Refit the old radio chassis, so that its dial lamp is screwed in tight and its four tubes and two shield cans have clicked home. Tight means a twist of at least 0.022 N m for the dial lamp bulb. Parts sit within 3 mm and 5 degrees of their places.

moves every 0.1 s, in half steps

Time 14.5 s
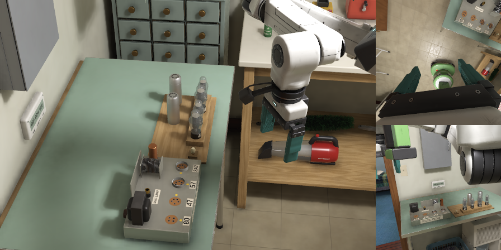C538 R543710500495600502462496592094e542665584

R500502500
B503497500
B510488500
B518478500
B524472500
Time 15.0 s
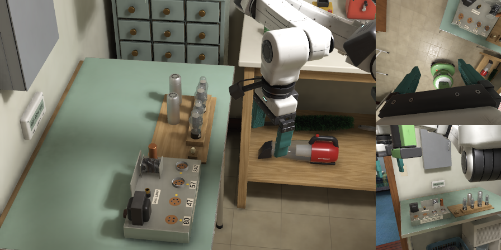C538 R538710505495600502462496592094e537665589

B524472500
B520477500
B513485500
hold
hold
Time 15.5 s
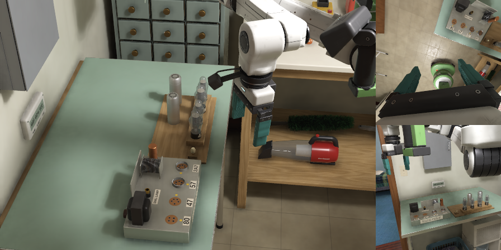C538 R528710514495600502462496592094e527665598

hold
hold
R495508515500510500500
R492516530500520500494
R486524546500530500500
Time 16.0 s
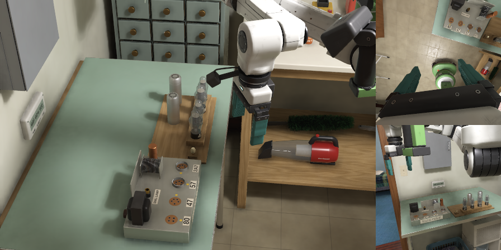C538 R527712518495600502470496595094e528665601

R483530555500536500490
R482530559499540499500e521508557
R482530559499540499490e524506557
R482530559500540500500e524508554
R482532559500538500497e524512554
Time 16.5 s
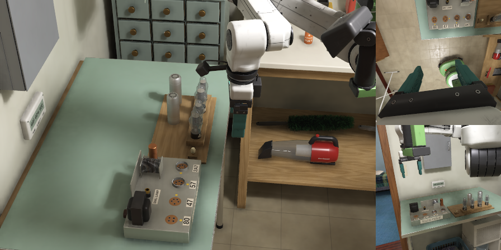C538 R523720533496600503505497600077e534668615

R482532559500538500500e526514553
R482532559499540499496e527512549
R482530556500540500500
R482530559500540500496
R482530559500538500500
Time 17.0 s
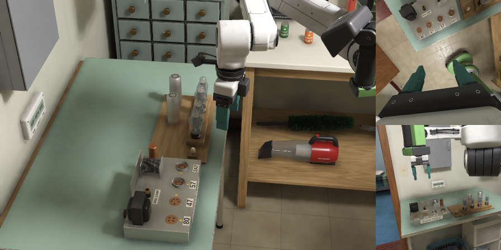C538 R518727546498600503536497593069e541671628

R482530559500538500497
R482530556500540500500e532510539
R482532556500540500496e532508536
R482530559500540500500
R482530559500538500497
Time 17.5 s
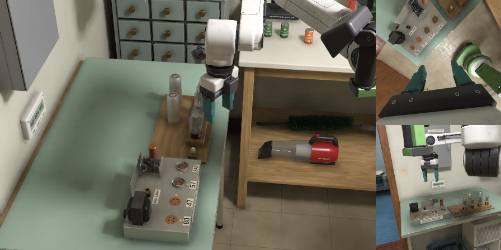C538 R513735563500600503569498572059e549675638

R482532559500538500500
R480532558499540501496
R482530559499540501500
R482530559500538500496e531510526
R482530556500538500500
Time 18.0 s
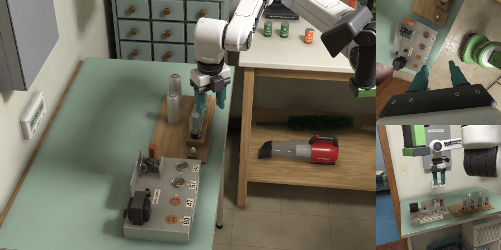C538 R508743578501600502590498544051e558680646

R480530558500540500497
R483530558499540501500
R480532558499540501496
R482532556500538500500e522516517
R480530558500538500497e524508516
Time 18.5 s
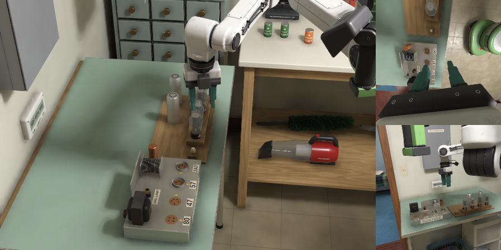C538 R504750593501600501599498510041e564685652

R483530558501540501500
R482532556501540501497
R482534553499540501500
R485538548499538501500
R488542542501538501500
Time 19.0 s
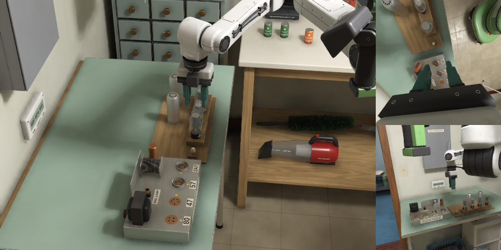C538 R499759607501600500597499475038e569690655

R488544537501540501496
R489548529500540500500
R492552524500540500500e503526503
R494558517501538501500
R495560513500538503500
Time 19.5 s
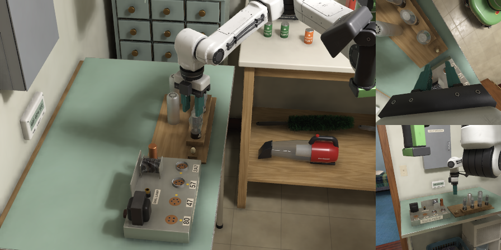C538 R497771613501600500584500445034e570697656

R498552507499532501500
R500540503500524500500
R501522499
R500508500501504501500
hold
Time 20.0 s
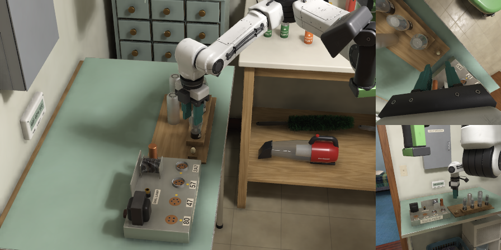C538 R497779614500600500572500431034e571703655

hold
hold
R500526500500500500497
R500554500e494526494
R501584499e495544491
R500596500500500500497e495552489
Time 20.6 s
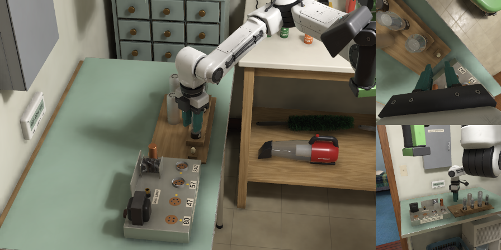C538 R497786614500600500572500431031e570708654

R500602500
R500594500
R501576499
R501554499
R501530501
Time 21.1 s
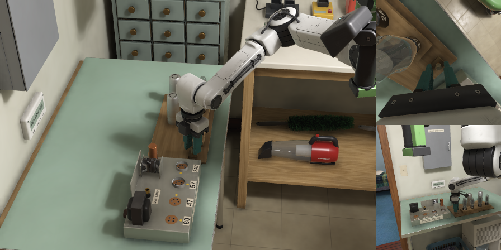C538 R497810614500600500572500431028e569721651

hold
hold
R500500500500498500497
hold
R499502499500500500500
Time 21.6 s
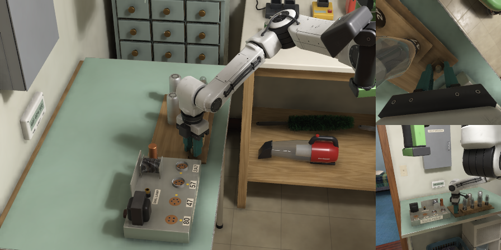C538 R497811615500600500573500432028e569722650

hold
R501500499
R503500500500500500497
hold
R500502500500500500497
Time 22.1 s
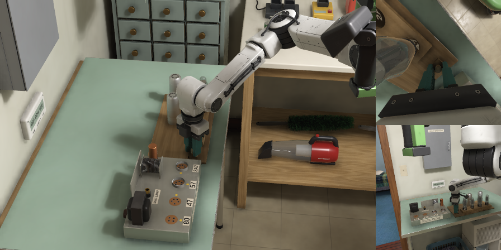C538 R497811614500600500573500431022e569722651

hold
R500502500500500500497
hold
R500500500500500500497
hold
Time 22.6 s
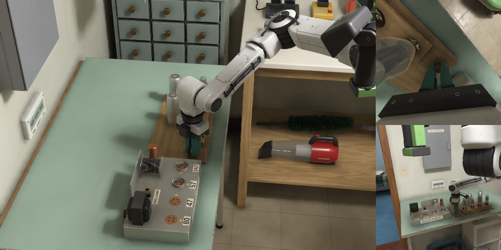C538 R497811614500600500573500431014e569722650

R500500500500500500497
R500502500
hold
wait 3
R500480500500490500500
R500456500500480500500e500462511
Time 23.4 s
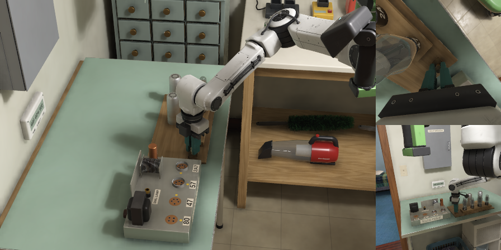C538 R497808614500600500576500435014e569721651

R500432500500470500500e501444516
R501422499500464500500e500440514
R500418497500462500500e501440513
R496422493500462500500e496444507
R492432486499460499500e490448501
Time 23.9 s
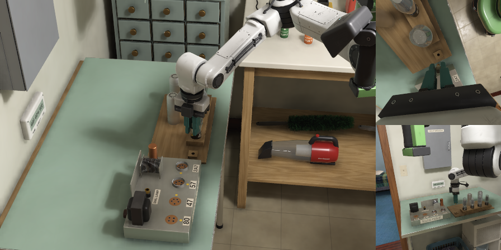C538 R497790614500600500591501459014e569707654

R486442477499460499500
R478454466500460500500
R474464456500462500500
R470478446500462500500
R466488438500462500500
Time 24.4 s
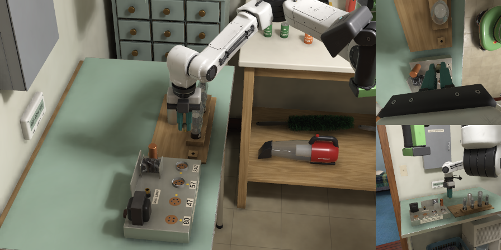C538 R490779603500600500600500497014e561699650

R460496430500460500500
R456500426500460500500e439500451
R456504426500462500500e436500445
R458504424500462500500e443502444
R458504424500460500500e445506442
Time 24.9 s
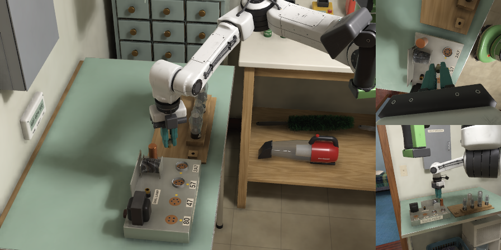C538 R479778584500600500595500531014e546700638

R455500424499460501500e446504438
R458506424500462500500e449508435
R458500424499462501500e455504435
R462510428500460500500
R462516437500460500500
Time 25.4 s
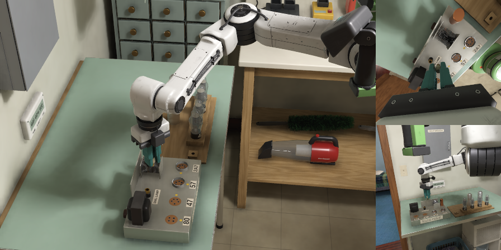C538 R468780565501600500578499563014e532701621

R473536451500462500500
R481548468499464501500
R490552484499468501500
R497546494500476503500
R501528499501488501500
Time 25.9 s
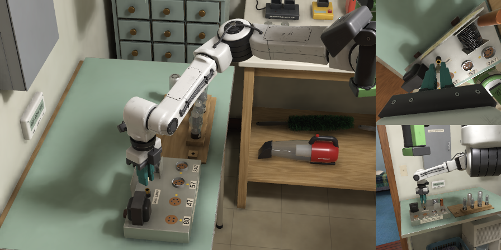C538 R464791559500600500558500582014e528709612

R501512501500496500500e499496499
R500502500e499496499
R500500500e500500500
Re500500500
hold
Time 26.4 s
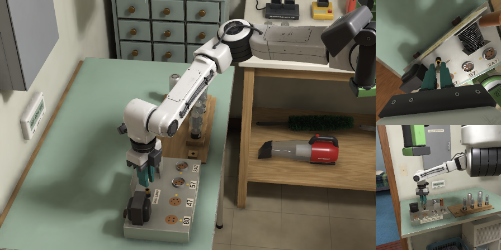C538 R464791559500600500557500582014e528709611

hold
R500502500
R500508500
R501512501
R501512501
R501510501
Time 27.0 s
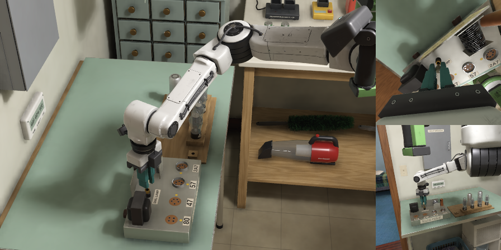C538 R464793559500600500557500582014e528710611

R500512500
R500512500
R500512500
R500512500
R500512500
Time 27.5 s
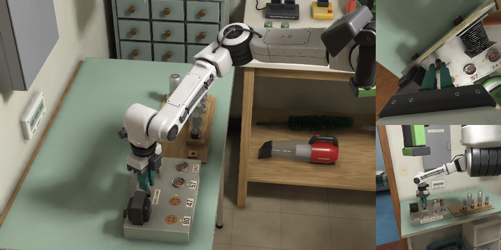C538 R464796559500600500557500582014e528712610

R500508500
R500500500
hold
hold
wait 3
R500502500500544500500
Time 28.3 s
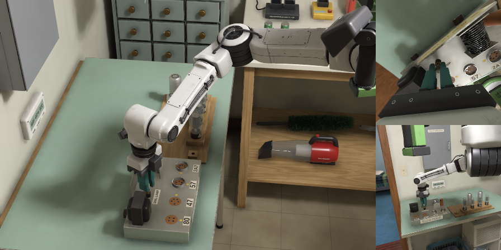C538 R464796559500600500560500580014e528712610

R500502500500590500500
R500502500500612500500e501506501
R500502500501614501500
R500502500501614501500
R500502500500614500500e504514502
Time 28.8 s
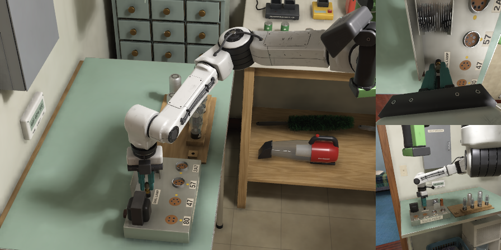C538 R464796559500600500600500505014e529715611

R500502500500614500500
R500502500500614500500
R500502500500614500500e504516499
R500502500500614500500
R500502500500614500500e503510500
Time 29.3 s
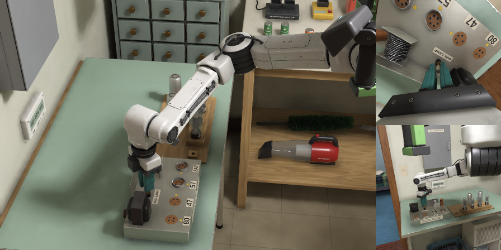C538 R464796559500600500548500412014e530719611

R500502500500614500500
R500502500500614500500
R500502500500614500500e506516500
R500502500501614501500
R500502500501614501500
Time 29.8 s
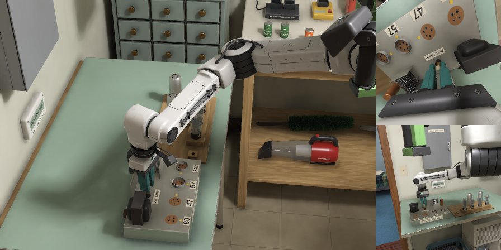C538 R464796559500600500460500408014e531723611

R501502499500614500500e506520497
R501504499500614500500
R501504499500614500500e507520496
R500504500500614500500
R500504500500614500500e509524495
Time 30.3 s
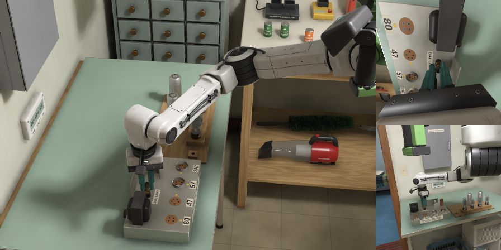C538 R464796559500600500400500496014e533728609

R501504499500606500500
R501504499500568500500
R501504499500528500500
hold
hold
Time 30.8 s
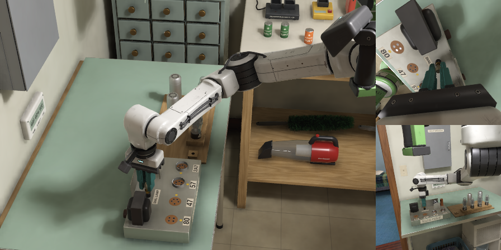C538 R464796559500600500407500537014e534732608

R500504500500498500508
hold
hold
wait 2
R501500499
R501500499500492500500
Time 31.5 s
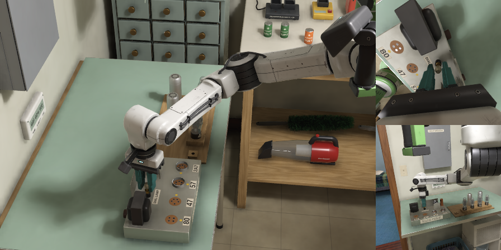C538 R464796559500600500407500536022e534732608

R500500500500456500500e496482507
R500502500500414500500
R500500500500392500500
R501502499499388499500e494476506
R500500500500386500500
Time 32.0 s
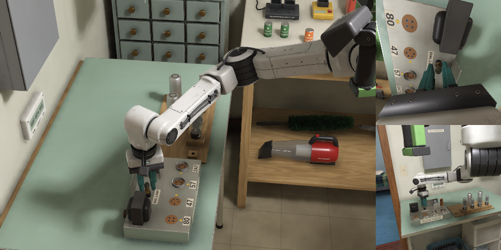C538 R464797559500600500406500467022e533728610

R499500501500386500500e494474506
R500502500499386499500
R500500500499388499500e494480503
R500500500500388500500
R500500500500386500500e494478503
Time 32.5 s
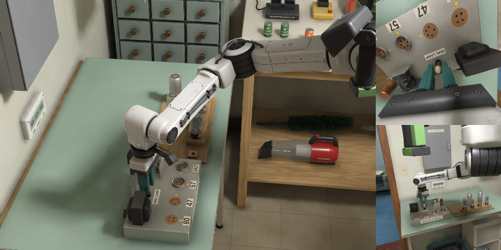C538 R464796559500600500468500405022e531722610

R501502501500386500500
R500500500500386500500e496482501
R500502500499386499500
R500500500499386499500e494478500
R501502501500388500500
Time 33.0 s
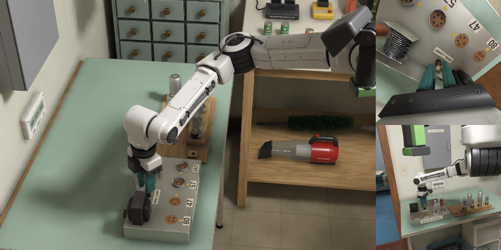C538 R464797559500600500571500430022e530718611

R500500500500388500500
R501502499500386500500e496486498
R500500500500386500500
R500500500500386500500
R500502500500386500500e497486500
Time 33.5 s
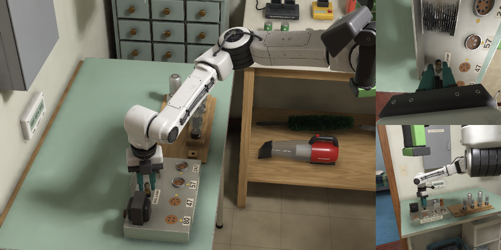C538 R464796559500600500599500513022e529715610

R500502500500386500500
R500500500500388500500
R503502500499388499500e499490499
R501502501499394499500
R500500500500430500500
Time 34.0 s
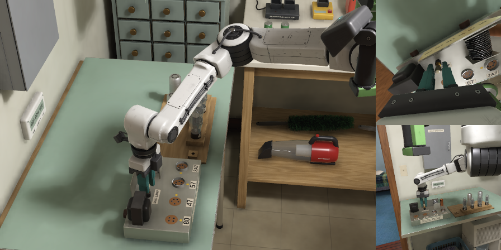C538 R464796559500600500543500590022e528711610

hold
R500500500
R500500500500500500497
hold
hold
hold
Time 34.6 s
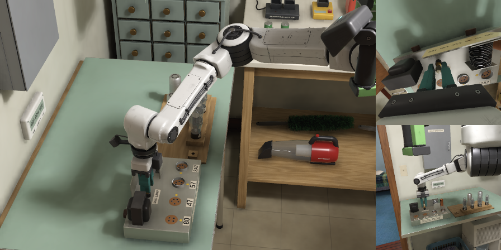C538 R464796559500600500522500597019e528711610

R500502500500500500497
hold
R500502500500500500497
hold
R500502500500508500497
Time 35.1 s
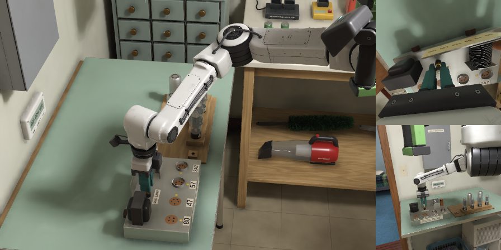C538 R464796559500600500522500597014e528712610

R500502500500546500500e501502501
R500502500500588500500
R500502500500610500500e503506503
R500502500501614501500
R500502500501616501500e501506501
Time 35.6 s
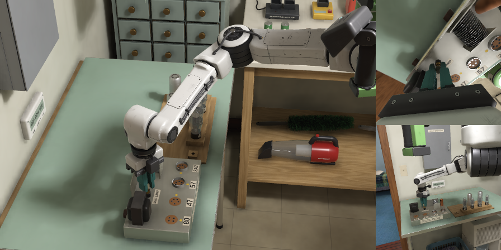C538 R464796559500600500581500559014e528713610

R500502500500616500500
R500502500500614500500
R500502500500614500500e504512502
R500502500501616501500
R500502500500616500500
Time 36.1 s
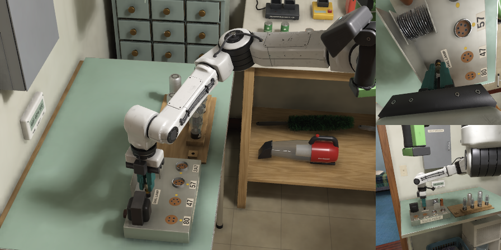C538 R464797559500600500596500471014e529716611

R500502500500616500500e504512502
R500502500500616500500
R500502500501614501500
R500502500500614500500e506516500
R500502500500616500500
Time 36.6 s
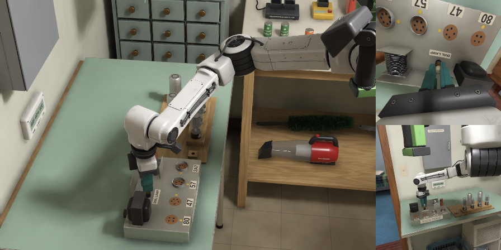C538 R464797559500600500515500401014e531720611

R500502500500616500500e504516499
R500502500501616501500
R500502500501614501500e506520497
R500502500500614500500
R500502500500616500500e506518497
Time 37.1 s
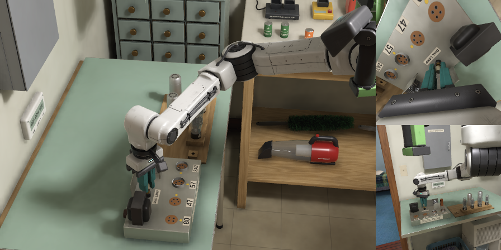C538 R464797559500600500423500436014e532725610

R500502500500616500500
R500502500500614500500
R500502500501614501500e509524495
R500502500501608501500
R500502500500570500500
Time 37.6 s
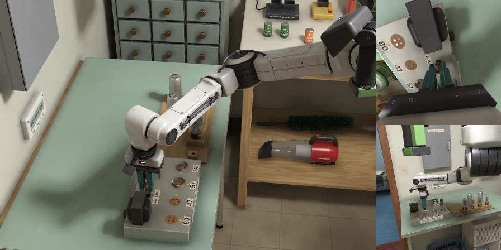C538 R464797559500600500405500531014e534731609

R500502500500528500500
hold
hold
R500502500500500500508
hold
hold
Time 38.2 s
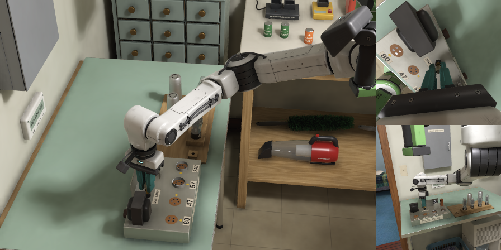C538 R464797559500600500410500543016e534732608

hold
R501500499500492500500
R501500499500454500500e496484507
R500500500500412500500
R500500503500390500500e491472508
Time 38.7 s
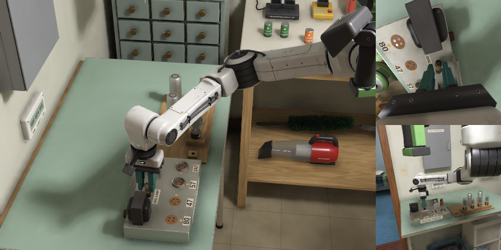C538 R464797559500600500401500513022e533730609

R500502500499386499500
R500500500499386499500e494474506
R501502499500384500500
R501500501500384500500e494476506
R500502500499384499500
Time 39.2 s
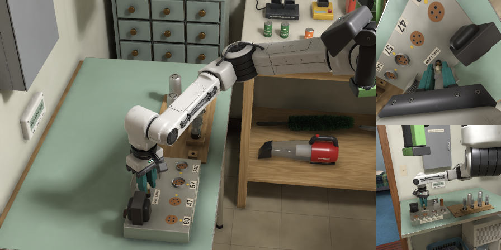C538 R464797559500600500437500422022e532724610

R499500501499386499500e494478503
R501502499500386500500
R500500500500386500500e496480501
R500500500500384500500
R500500500500384500500e496480501
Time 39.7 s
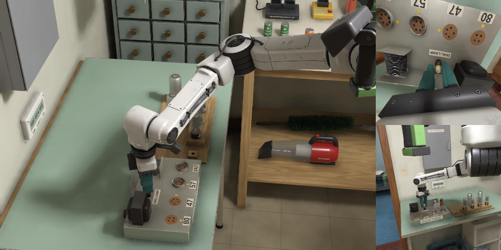C538 R464797559500600500533500406022e530719611

R503502500500384500500
R500500500499386499500e496484498
R500502500499386499500
R500502500500384500500e496484498
R500502500500384500500
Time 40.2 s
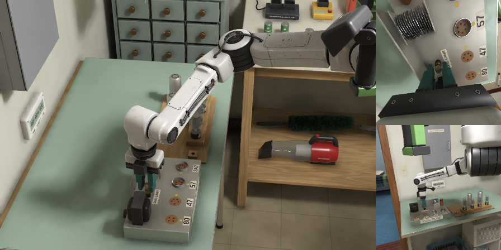C538 R464797559500600500598500480022e529716610

R500498500500386500500e496486498
R501502501500386500500
R500502500500384500500e497484500
R500500500500384500500
R500500500500386500500
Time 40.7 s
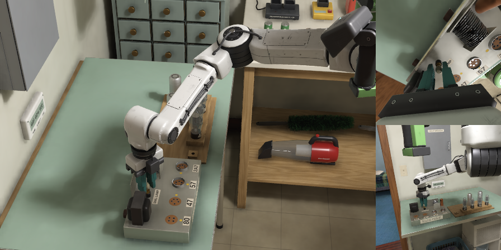C538 R464797559500600500568500573022e528712610

R501502501499394499500e499492499
R500502500499430499500
hold
hold
R500500500501500501497
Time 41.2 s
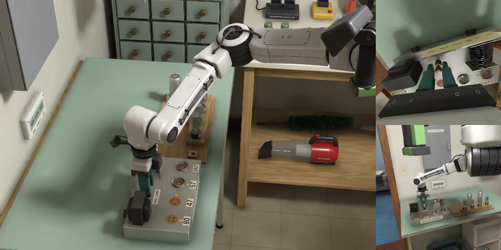C538 R464797559501600500523500597022e528711610

hold
hold
hold
R500502500500500500497
hold
